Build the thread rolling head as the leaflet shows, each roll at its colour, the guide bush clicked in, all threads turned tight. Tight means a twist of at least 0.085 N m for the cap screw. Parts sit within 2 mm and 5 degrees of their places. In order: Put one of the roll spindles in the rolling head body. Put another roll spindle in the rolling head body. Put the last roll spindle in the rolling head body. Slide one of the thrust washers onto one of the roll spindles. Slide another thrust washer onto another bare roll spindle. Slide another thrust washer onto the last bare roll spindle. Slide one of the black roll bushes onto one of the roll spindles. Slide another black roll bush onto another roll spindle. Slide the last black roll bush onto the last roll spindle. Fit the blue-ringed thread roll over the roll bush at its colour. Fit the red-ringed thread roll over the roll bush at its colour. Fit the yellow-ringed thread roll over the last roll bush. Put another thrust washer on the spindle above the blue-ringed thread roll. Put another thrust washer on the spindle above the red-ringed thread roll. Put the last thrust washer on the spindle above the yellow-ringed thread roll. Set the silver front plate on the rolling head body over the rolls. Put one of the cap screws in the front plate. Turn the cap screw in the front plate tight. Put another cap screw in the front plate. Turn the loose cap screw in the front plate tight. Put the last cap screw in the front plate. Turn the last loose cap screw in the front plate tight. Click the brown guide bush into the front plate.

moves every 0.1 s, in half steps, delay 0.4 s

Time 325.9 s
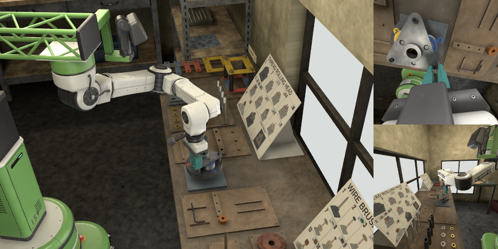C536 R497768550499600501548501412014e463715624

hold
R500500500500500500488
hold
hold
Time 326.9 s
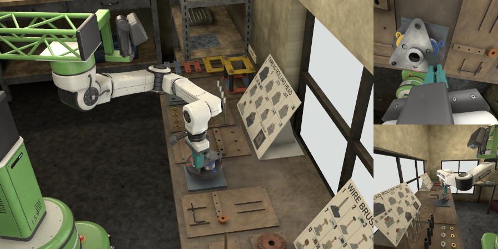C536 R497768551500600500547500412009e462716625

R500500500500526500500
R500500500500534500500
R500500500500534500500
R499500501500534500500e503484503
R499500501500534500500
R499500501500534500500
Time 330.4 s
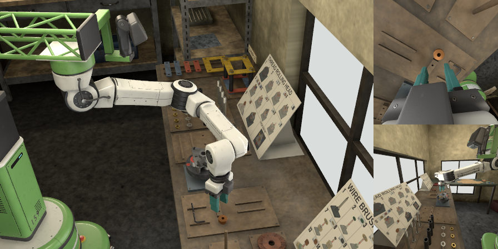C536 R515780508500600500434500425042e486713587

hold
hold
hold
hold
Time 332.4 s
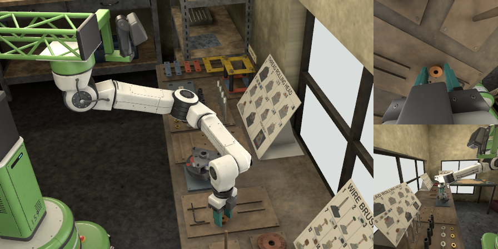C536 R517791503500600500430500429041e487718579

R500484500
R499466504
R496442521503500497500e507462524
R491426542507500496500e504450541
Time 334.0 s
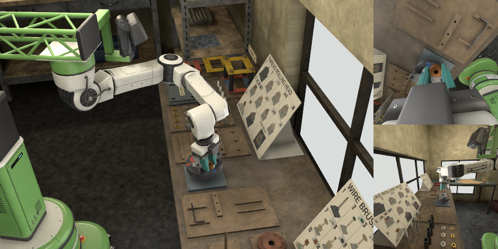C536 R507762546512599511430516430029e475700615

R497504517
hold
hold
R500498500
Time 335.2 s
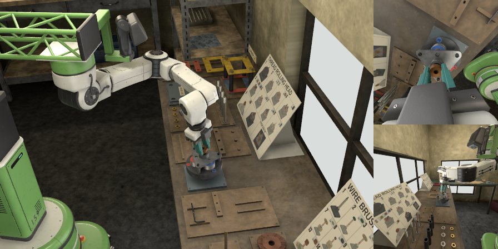C536 R503761564514598515431521431029e460702631

R497502497
R497500497496500501500
R497500497491500506500
R500500500487500513500
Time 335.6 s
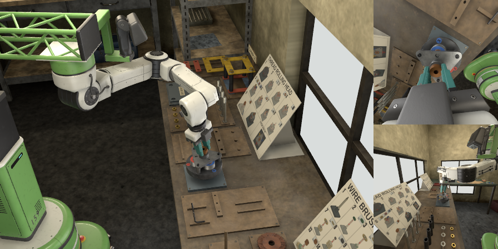C536 R503762564514598515431521431029e460703631

R500500500484500515500
R500500500484500515500
R500500500487500513500
R501500501491500508500
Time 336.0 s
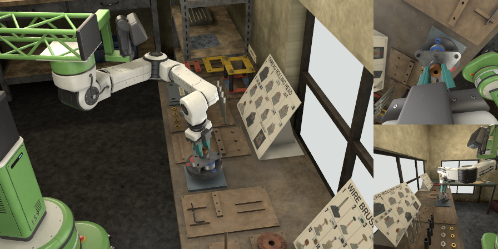C536 R503762564512599511430516430029e459704631

R501502501
R500504500499498501500
R500508500
R500508500
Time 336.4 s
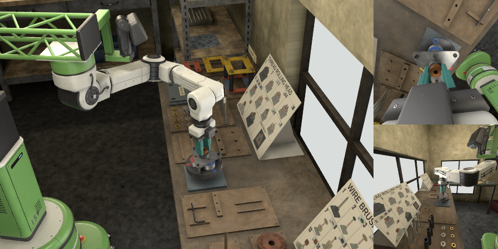C536 R503763564501600501429502429029e457707632

hold
hold
R500508500
R500514500
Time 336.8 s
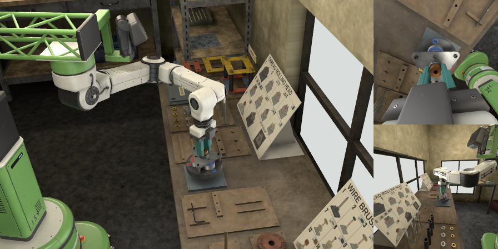C536 R503764564500600500430500429029e457708632

R500520500
R500524500
hold
R500522500500502500500
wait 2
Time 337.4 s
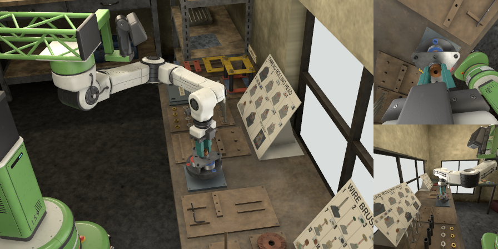C536 R503764564500600500430500429029e456709632

R500514500
R500508500
R500502500
R500496500
hold
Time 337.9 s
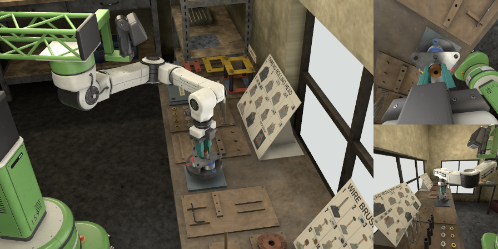C536 R503765564500600500430500429029e456709632

hold
R501496499500500500511
Re503490500
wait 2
R499498501
R499484501
R499468501500500500540
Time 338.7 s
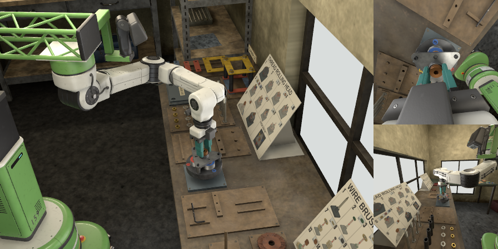C536 R504764564500600500430500429037e456709632

R493442507
R486420514
R472418525e480472520
R463430534e470490521
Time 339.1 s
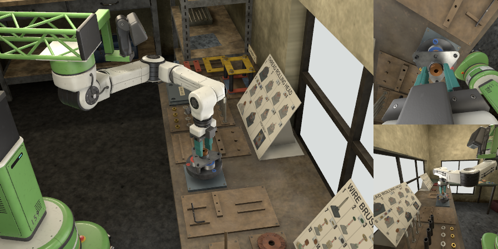C536 R504762564500600500430500429044e457707632

R467454532e470500518
R477474522
R489490511
R496496504
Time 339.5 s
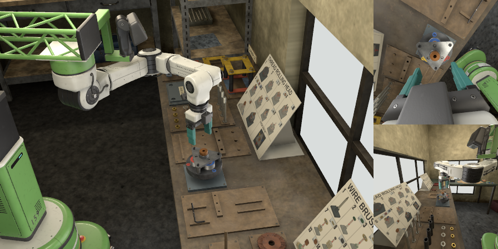C536 R500747568500600500430500429080e455701635

hold
hold
hold
hold
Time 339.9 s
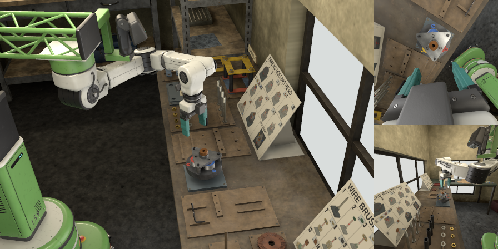C536 R495742572500600500430500429080e449701639

hold
hold
hold
hold
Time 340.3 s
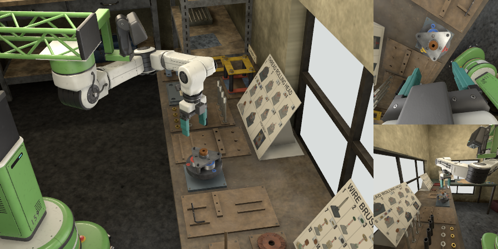C536 R496742572500600500430500429080e449701639

hold
hold
hold
hold
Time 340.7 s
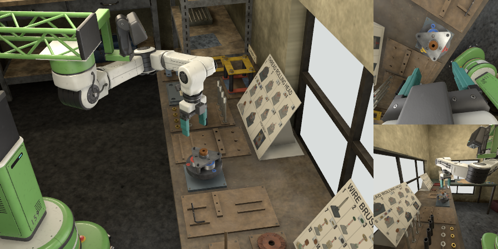C536 R496742572500600500430500429080e449701639

done
